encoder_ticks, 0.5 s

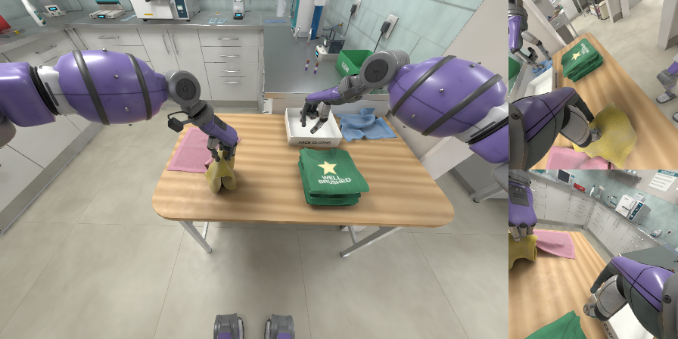R joints 98 48 -68 85 85 -60 0, 603 -174 970, -8 11 -99, 82 58 0, 12, tips 15 28 124, 15 65 125, 6 44 74, -10 40 66. L joints 120 37 -107 90 108 -56 -40, 514 101 917, -2 23 -97, -8 97 23, 0, tips 16 -37 123, 16 -59 125, 7 -45 62, -10 -44 55. Torso joints 431. Base. Head 0 52. Camera 162 0 1307, 62 0 -78, 0 -100 0
3158,2590,1274,3011,3016,1368,2044,12,15,28,124,15,65,125,6,44,74,-10,40,66,3409,2473,828,3072,3282,1411,1596,0,16,-37,123,16,-59,125,7,-45,62,-10,-44,55,431,0,0,2048,2047,2636

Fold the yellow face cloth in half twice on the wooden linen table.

3156,2589,1273,3010,3016,1370,2043,12,15,28,124,15,66,125,6,44,75,-10,40,66,3431,2337,770,3012,3236,1372,1697,0,17,-45,120,18,-51,122,7,-45,63,-10,-44,55,432,0,0,2048,2047,2636
